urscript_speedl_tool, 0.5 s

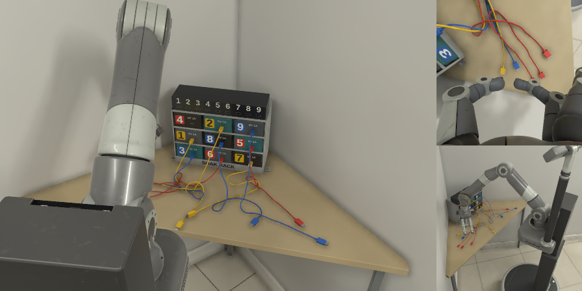R -263 826 1108, -8 99 6, -68 -1 -74, 15, tips 0 -20 158, 30 125 157, 0 18 160, -30 125 157. Base. Camera 955, 0 59 81, 100 1 0

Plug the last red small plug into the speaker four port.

speedl(in_tool([-0.101, 0.129, 0.089, -0.10, 0.09, -1.17]), a=5)
rq_move(229)
set_thumb([0.000, 0.000, 0.000])
set_index([0.000, 0.000, 0.000])
set_middle([0.000, 0.000, 0.000])
set_ring([0.000, 0.000, 0.000])
set_base([0.000, 0.000, 0.000])
